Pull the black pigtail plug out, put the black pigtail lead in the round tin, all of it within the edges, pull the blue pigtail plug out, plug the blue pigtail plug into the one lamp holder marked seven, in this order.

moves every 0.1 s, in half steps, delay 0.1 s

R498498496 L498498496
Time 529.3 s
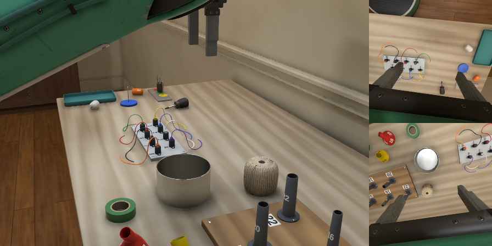C522 R505536440500600500474500597110e493495348 L434544527500600500475500597110e342500540

L497498498
L497502501498498499500
L498510503498496499500
R498498499 L497520508497492498500e498528511
L496530510494490499500e498542515
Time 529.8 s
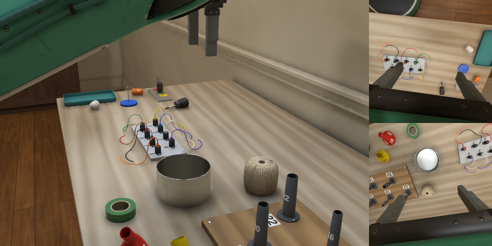C522 R505536440500600500474500597110e493495348 L434545528500600499474501597110e342501541

L499538509492488497500e500556519
L503548507491488499500e503562521
L508556503489486498500e511570521
L515562495489486498500e517578522
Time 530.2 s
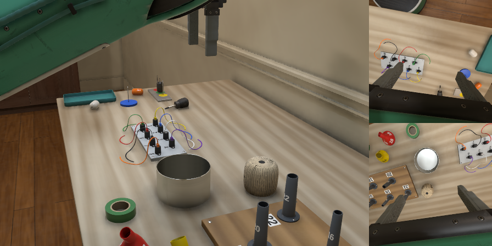C522 R505536440500600500474500597110e493495348 L434553530502600493466507594110e341512544

L524564489491488499500e530586524
L533568478490492501500e542586524
L542568467490494501500e554582522
L548564457492496502500e564580519
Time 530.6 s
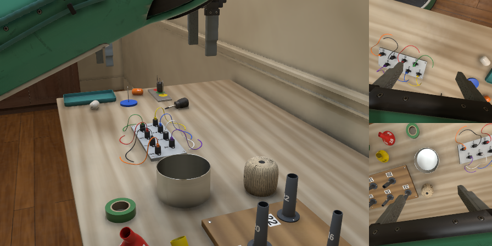C522 R505536440500600500474500597110e493495348 L439567528503599485458515590110e346528548

Re500500504 L556560448496498502500e576574514
L559554443499500502500e584562510
R498498496 L566546433503502502500e597552507
L563538429505506503500e597536504
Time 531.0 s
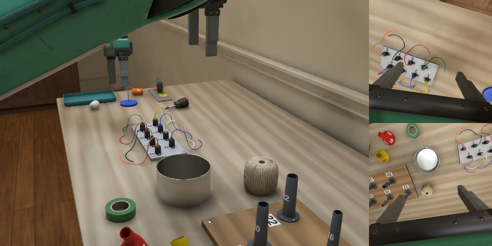C522 R505536440500600500474500597110e493495348 L450580519502598482456517588110e360542551

L558528433506506501500e593518499
L554520437509506501500e590510495
L548514443512506500500e585502492
L543510447513508499500e580498489
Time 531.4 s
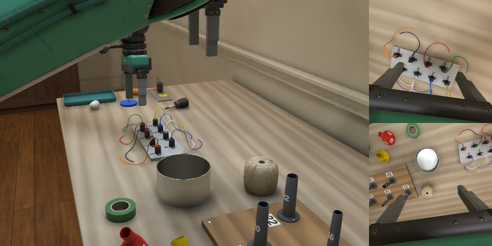C522 R506536440500600500474500597110e493495348 L464587505499599486460512591110e381547551

L536506454513506499500e568492489
L529504461513504499500e559486489
L521500471511504497500e547490489
L515498476508504498500e533494492
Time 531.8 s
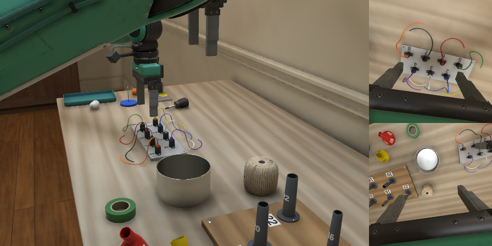C522 R506536440500600500474500597110e493495348 L472589496499600496464503593110e395545549

L510498485e523496493
Le511496497
hold
hold
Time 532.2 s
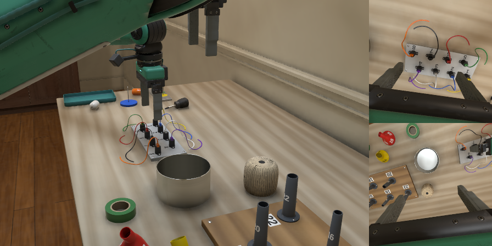C522 R505536440500600500474500597110e493495348 L474590492500600500465500594110e400544548

hold
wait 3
L498496496
hold
L498496496
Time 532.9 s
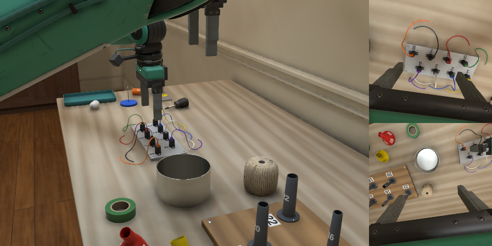C522 R505536440500600500474500597110e493495348 L474589492500600499465500594110e400544548

hold
hold
L499520497501500498460
L499542497501502498460
L498556499502502501460
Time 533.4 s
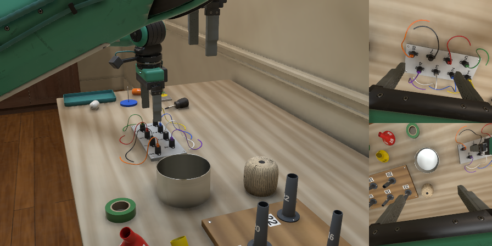C522 R505536440500600500474500597110e493495348 L474592492500600500465500594091e400544548

L498558499500500500460
L497556498500500500466
L497548498
L499534497
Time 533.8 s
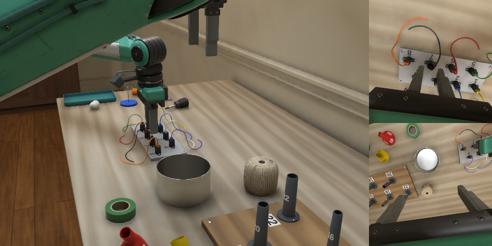C522 R505536440500600500474500597110e493495348 L474604492500600500466500594028e399549548

L499520497
hold
L498500499
hold
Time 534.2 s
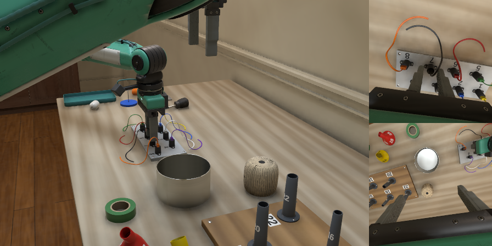C522 R505536440500600500474500597110e493495348 L474609492500600500466500594028e399551548

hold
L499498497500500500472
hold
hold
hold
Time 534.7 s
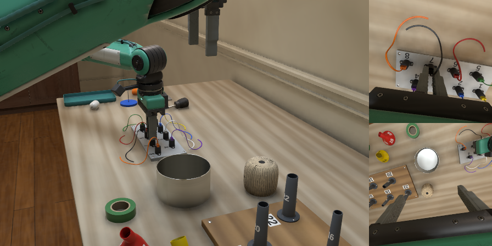C522 R505536440500600500474500597110e493495348 L474609492500600500466500594009e399551548

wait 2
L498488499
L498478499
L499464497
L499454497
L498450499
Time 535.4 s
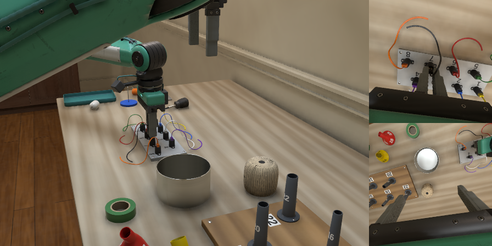C522 R505536440500600500474500597110e493495348 L474605492500600500466500594009e399550548

L498450499e507476500
L498466499e504484500
L498486496
hold
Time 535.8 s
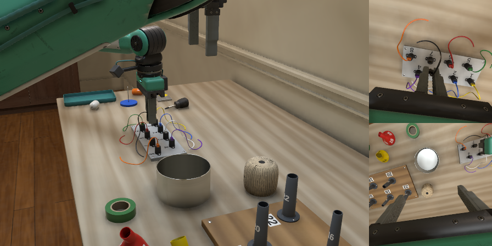C522 R505536440500600500474500597110e493495348 L474596492500600500466500594009e400546548

hold
hold
hold
R503498476 L499476497
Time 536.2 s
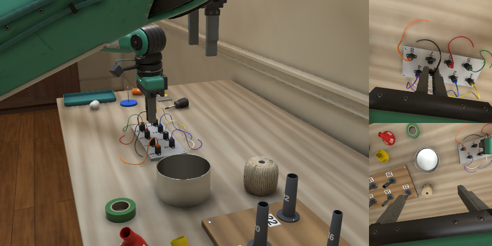C522 R505536440500600500474500597110e493495348 L474596492500600500466500594009e400546548

R510498454 L499452497
R516498430 L503426488
R518498415 L508412476
R520498407 L518412457
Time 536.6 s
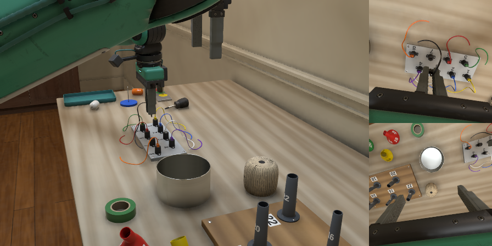C522 R508536430500600500474500597110e495496336 L475585491500600500466500594009e403542547

R520498407 L528426437e572472475
R522498408e498508421 L537452417
R520498407e495506421 L542474406
R520498407e494508423 L545488401
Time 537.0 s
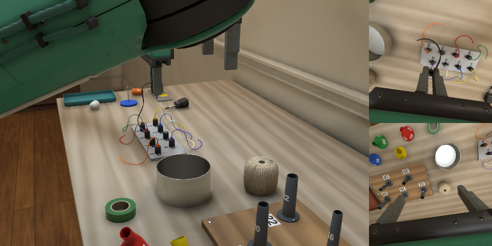C522 R513536411500600500474500597110e495498318 L481572477499600500466500594009e420537540

R520500407e491516424 L545496398e590478443
R519498408e487516426 L546498399e586474438
R517498412e486516432 L545498401e581484435
R515498427e487514445 L540500405e576496432
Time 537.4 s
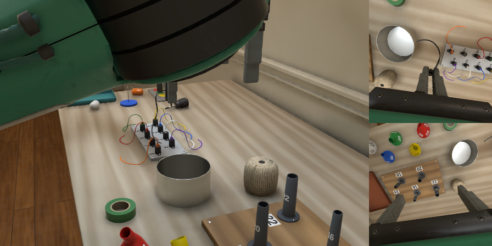C522 R517536394500600500474500597110e493500305 L490571459499600500466499594009e434534531

R512498444e489510460 L539506411e567500434
R505498470 L532512430
L520516453
L508510479
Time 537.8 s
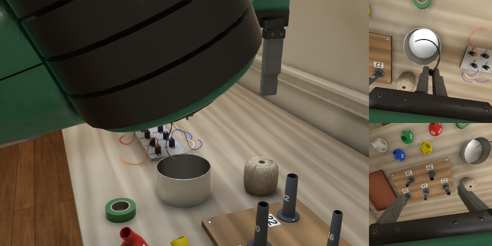C522 R521536381500600500474500597110e490502295 L499573441499600500466499594009e448533518

hold
R497498501
hold
L498498499
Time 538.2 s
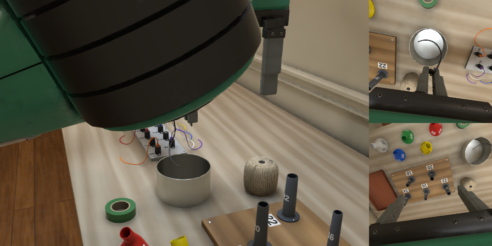C522 R520536382500600500474500597110e490502295 L500574438500600500466500594009e450534515

hold
hold
R497496501
hold
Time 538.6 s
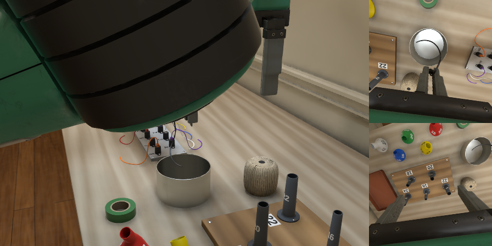C522 R520536382500600500475500597110e490502295 L500574438500600500466500594009e450534515

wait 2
L499500502
hold
L497514501
L497534501
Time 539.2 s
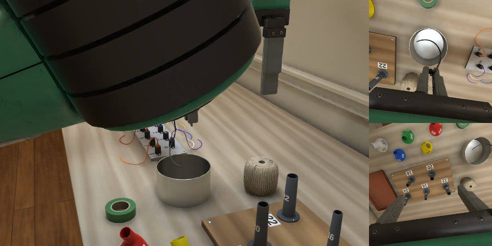C522 R520536382500600500474500597110e490502296 L500575438500600500466500594009e450534515

L496556502
R497498501 L496570502
L498578503
L499578502
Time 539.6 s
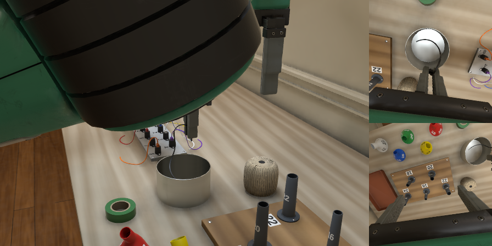C522 R520536382500600500474500597110e490502295 L500585438499600500466500594009e449540516

L497580501e496538500
L496576502e494534501
L496566502e494532501
L497552501e496530500
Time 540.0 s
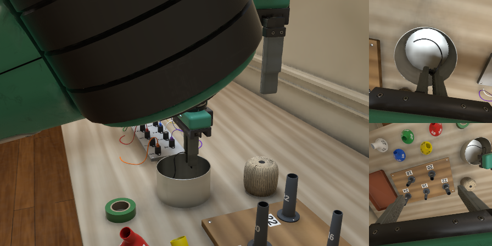C522 R520536382500600500474500597110e490502295 L500604439499600500466500594009e448550516

L498536499e499518497
L497526501
L499512502
R497498501
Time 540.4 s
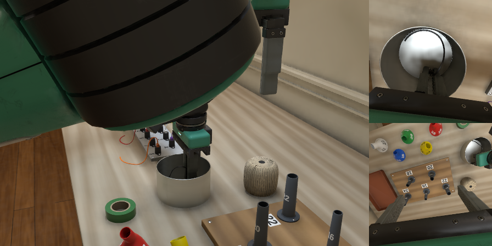C522 R520536382500600500474500597110e490502296 L500611439500600500466500594009e448552516

hold
hold
L498498499500500500510
L498498499500500500509
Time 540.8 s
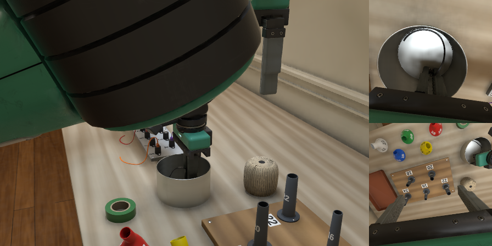C522 R520536382500600500474500597110e490502296 L500612439500600500466500594010e448552516

hold
L497498501
hold
hold
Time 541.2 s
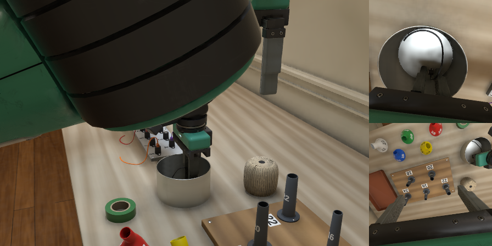C522 R520536382500600500474500597110e490502296 L500612439499600500466500594018e448552516

hold
hold
L497470501
L497438501
L496410507
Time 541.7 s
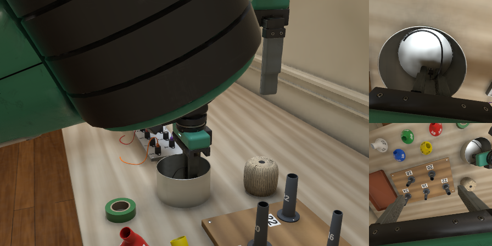C522 R520536382500600500474500597110e490502296 L500608439500600500466500594018e448550517

L494402517
L484420552
L475452586e448470557
L469482606500500500500
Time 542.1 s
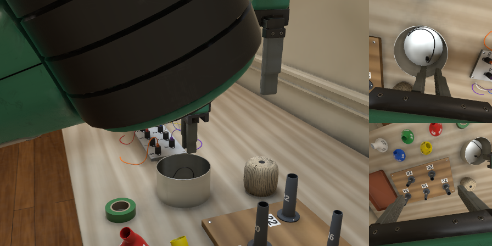C522 R520536381500600500474500597110e490502296 L498591446500600500466500594018e442542524

L469494610
L467500609
L467500609500500500510
L467502609
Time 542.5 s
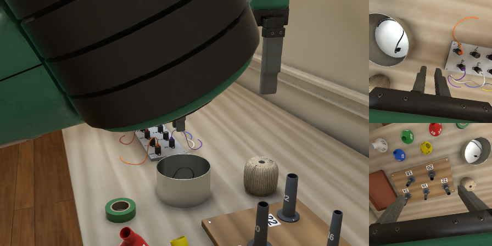C522 R520536382500600500474500597110e490502296 L492590466500600500466500594018e429542535

L468500612502500501500e419494544
L469500610e420492537
L469500610e421496533
L468502608e424494528
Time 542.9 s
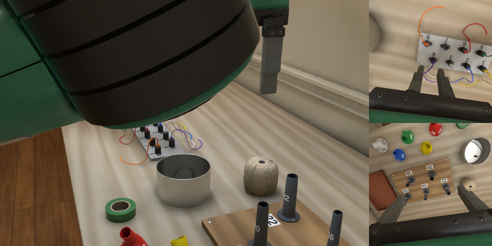C522 R520536382500600500474500597110e491501296 L486590490500600500466500594028e410541545

L469508606
L475536588
L481566564
L490574534
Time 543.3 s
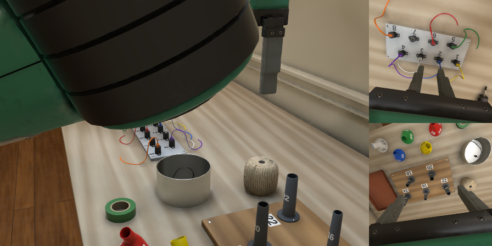C522 R520536382500600500474500597110e490502296 L480594511500600500466500594028e394541550

L495562511
L498542499
L499524497
L499510497
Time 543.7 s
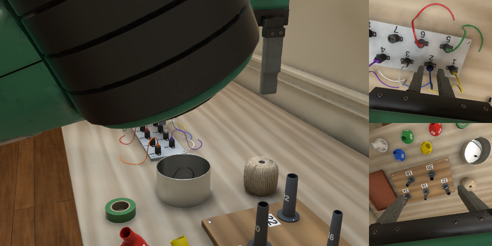C522 R520536382500600500474500597110e491502296 L479607516500600500466500594028e392545550

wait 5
L499496497
hold
hold
hold
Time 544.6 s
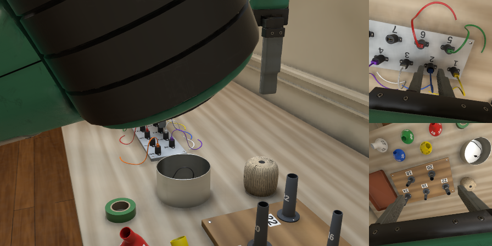C522 R520536382500600500474500597110e490502296 L479608516500600500466500594028e392545550

L498498499500500500472
hold
hold
hold
hold
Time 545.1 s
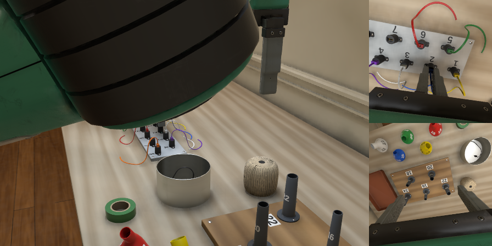C522 R520536382500600500474500597110e490502296 L479608516500600500466500594009e392545550

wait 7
L496490500
L496480500
L497464498
L497452498
L497448498
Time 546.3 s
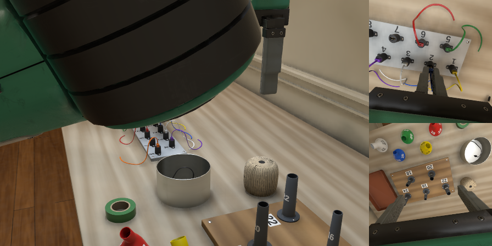C522 R520536382500600500474500597110e490502296 L478603516500600500466500594009e391544550

L499450497
L501466498
L499486497
hold
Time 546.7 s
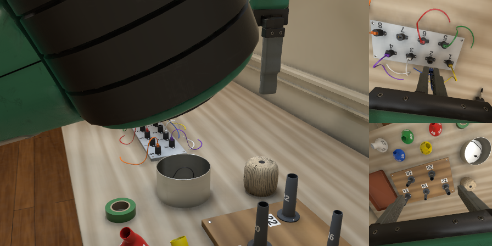C522 R520536382500600500474500597110e491502296 L479596516500600500466500594009e392542550

hold
hold
L499476497e502488501
L498454496
L497434486
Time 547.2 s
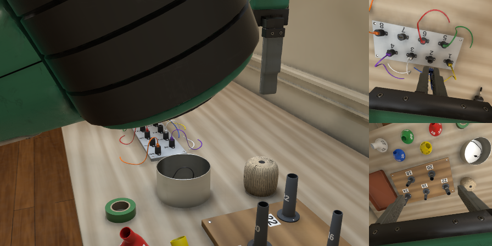C522 R520536382500600500474500597110e490502296 L479593516500600500466500594009e392541550

L492430471
L490442449
L487464430
L486492421
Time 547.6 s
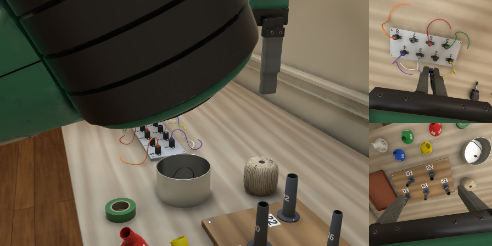C522 R520536382500600500474500597110e490502296 L477581508500600500466500594009e394538550

L485514422
L487542438e522508495
L491562457
L495574478
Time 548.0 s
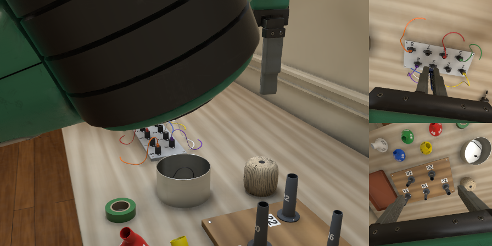C522 R520536382500600500474500597110e490502296 L475588493500600500466500594009e400539548

L496578491
L498564499
L498546499
L498530499
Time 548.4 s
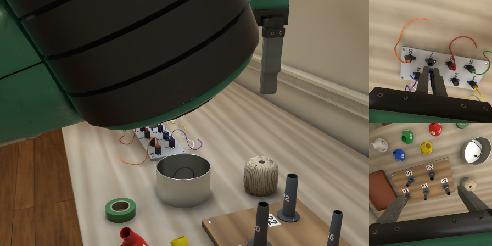C522 R520536382500600500474500597110e490502296 L474602492500600500466500594009e400545548

L498518499
L500506500
hold
L498498499
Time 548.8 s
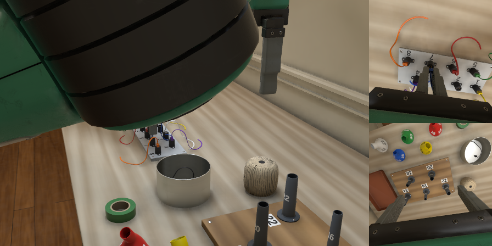C522 R520536382500600500474500597110e490502296 L474605492500600500466500594009e400546548

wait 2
L498502499
L498506499
L498508499
L498506499
L498506499
